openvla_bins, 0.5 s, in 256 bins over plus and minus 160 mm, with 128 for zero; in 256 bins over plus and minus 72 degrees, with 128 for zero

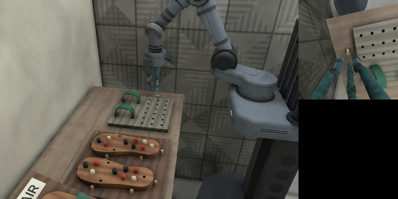R 28 -60 1228, 0 84 54, 36 51 -79, 30. Camera 648, 0 -84 -54

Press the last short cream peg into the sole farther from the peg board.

128 150 141 128 135 132 59
